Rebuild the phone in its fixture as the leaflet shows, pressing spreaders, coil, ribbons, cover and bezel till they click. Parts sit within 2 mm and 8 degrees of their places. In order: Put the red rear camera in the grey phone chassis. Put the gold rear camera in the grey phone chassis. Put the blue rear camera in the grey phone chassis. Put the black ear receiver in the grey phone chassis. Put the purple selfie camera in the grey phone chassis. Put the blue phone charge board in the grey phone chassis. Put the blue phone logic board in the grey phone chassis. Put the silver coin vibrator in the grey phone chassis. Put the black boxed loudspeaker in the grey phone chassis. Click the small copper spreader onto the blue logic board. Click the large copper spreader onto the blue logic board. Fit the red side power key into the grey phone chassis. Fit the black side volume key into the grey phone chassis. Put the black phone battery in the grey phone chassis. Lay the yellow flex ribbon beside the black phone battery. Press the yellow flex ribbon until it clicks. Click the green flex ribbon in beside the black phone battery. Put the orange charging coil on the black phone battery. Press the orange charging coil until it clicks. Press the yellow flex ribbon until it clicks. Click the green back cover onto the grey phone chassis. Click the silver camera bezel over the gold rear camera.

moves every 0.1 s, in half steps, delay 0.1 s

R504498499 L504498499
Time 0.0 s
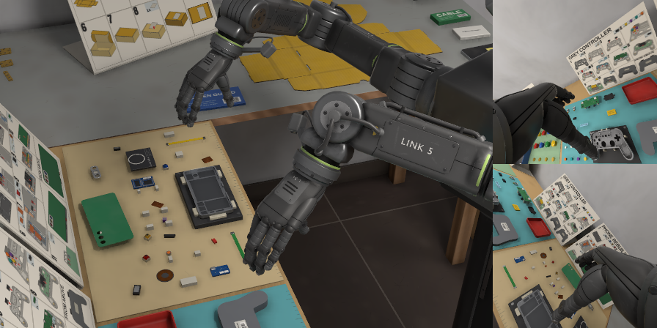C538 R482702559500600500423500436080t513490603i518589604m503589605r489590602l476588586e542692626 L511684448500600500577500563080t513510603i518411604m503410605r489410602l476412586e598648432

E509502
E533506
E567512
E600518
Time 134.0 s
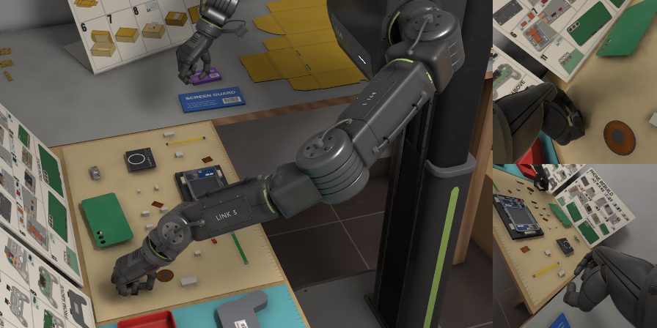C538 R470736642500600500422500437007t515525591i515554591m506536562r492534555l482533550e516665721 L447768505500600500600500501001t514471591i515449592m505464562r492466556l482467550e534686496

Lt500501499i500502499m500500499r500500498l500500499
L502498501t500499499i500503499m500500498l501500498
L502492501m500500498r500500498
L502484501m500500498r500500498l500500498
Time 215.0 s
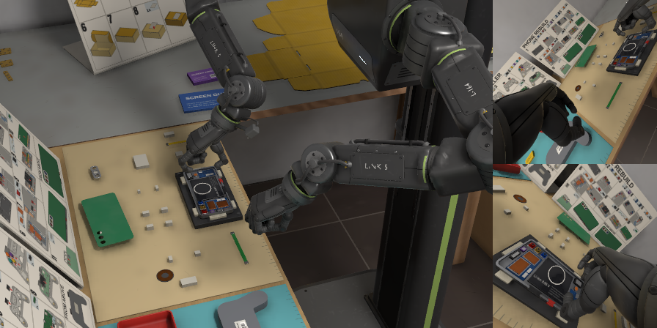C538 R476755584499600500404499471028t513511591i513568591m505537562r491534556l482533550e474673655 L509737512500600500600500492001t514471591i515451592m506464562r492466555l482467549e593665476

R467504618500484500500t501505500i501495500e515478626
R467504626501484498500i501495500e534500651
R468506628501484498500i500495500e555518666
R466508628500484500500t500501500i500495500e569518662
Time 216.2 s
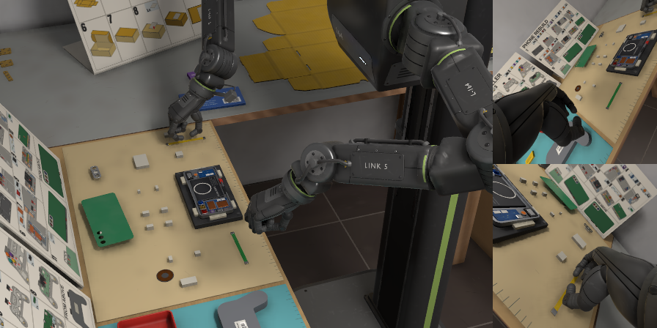C538 R464766624500600500411500454006t514524591i515549592m505537562r491534556l482533550e489678696 L509737512500600500600500492001t514471591i515451592m506464562r492466555l482467549e593665476

R502508501t500504500i501495500
Rt500503500i501495500
R502502501t500504499
Rt500504499
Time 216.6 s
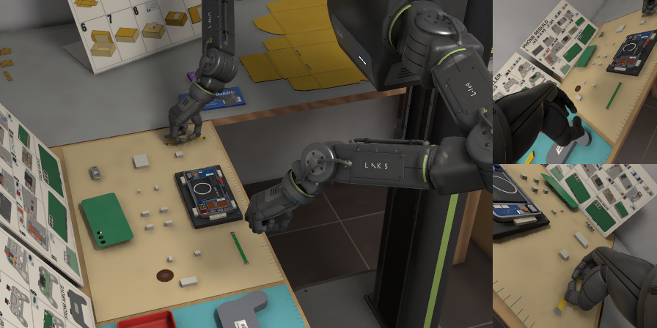C538 R464767624500600500411500454000t515528591i516543592m505537562r491534556l482533550e489679696 L509737512500600500600500492001t514471591i515451592m506464562r492466555l482467549e593665476

Rt500505500
Rt500504500
Rt500504500
R502502501t500500499i500499499
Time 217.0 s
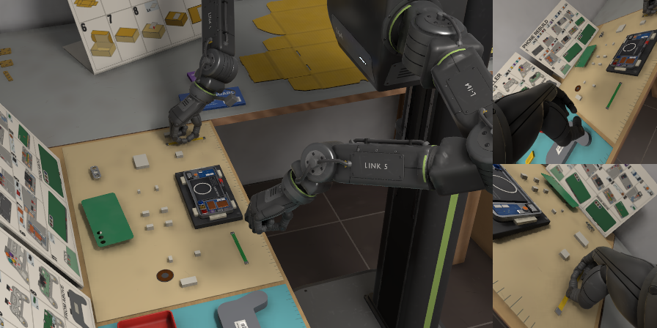C538 R464767624500600500411500454000t514533591i516543592m505537562r491534556l482533550e489679696 L509737512500600500600500492001t514471591i515451592m506464562r492466555l482467549e593665476

R501506498t501503498i501496497m500500499r500500499l500500499
R501506498498500499500t501505497i501494496m500500497r500500497l500500498
Rl501500498
R501502503m500500497r500500498l501500498
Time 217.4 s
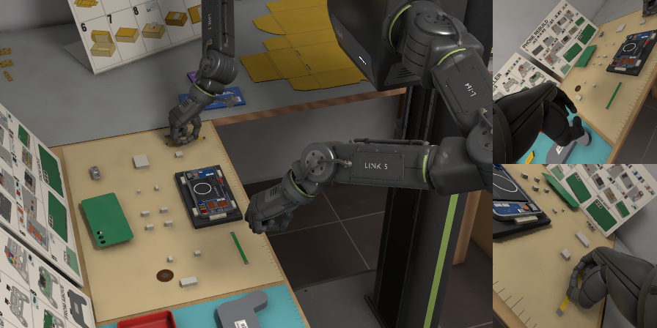C538 R464768623500600500411500454000t514533590i517542591m505537560r492534553l482533548e489679696 L509737512500600500600500492001t514471591i515451592m506464562r492466555l482467549e593665476

R500500508m500500497r500500498l501500498
R498500512r500500498l500500498
R498500512m500500497r500500498l500500498
R498500512r500500498l500500498
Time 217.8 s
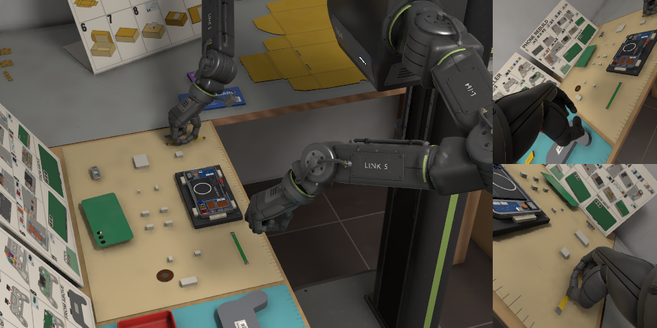C538 R463768625500600500411500454000t514533590i517542591m505537557r492534551l482533546e489679696 L509737512500600500600500492001t514471591i515451592m506464562r492466555l482467549e593665476

R498500514m500500498r500500498
R498498514m500500498r500500498l500501498
Rt501503499i500497498m500501498r500501498l500501499
R501494504m500501500r500501499l500501500
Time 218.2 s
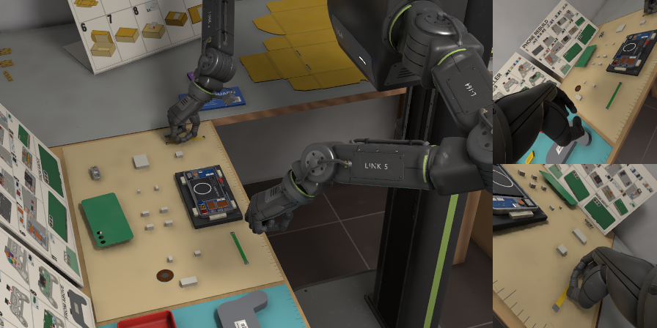C538 R463768627500600500411500454000t514533590i517542591m505537554r492534549l482534544e490679698 L509737512500600500600500492001t514471591i515451592m506464562r492466555l482467549e593665476

R502486501m500500501r500501500
R501474504t501504498i501496498
R497462516e509474518
R494460525t501505497i501495497m500500499r500501499l500501499
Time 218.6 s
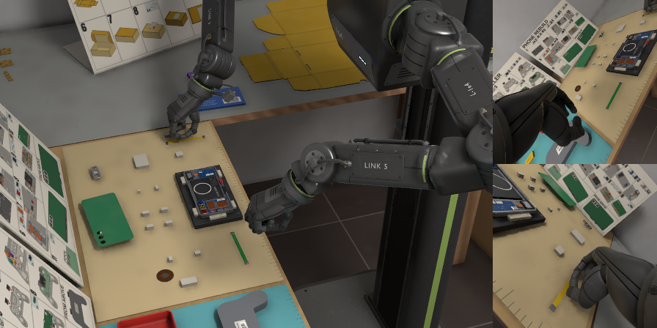C538 R463765627500600500411500454000t515533590i517542591m505537555r492535549l482534544e491677700 L509737512500600500600500492001t514471591i515451592m506464562r492466555l482467549e593665476

R494464527
R495476522
R498486512m500501499r500501499
hold
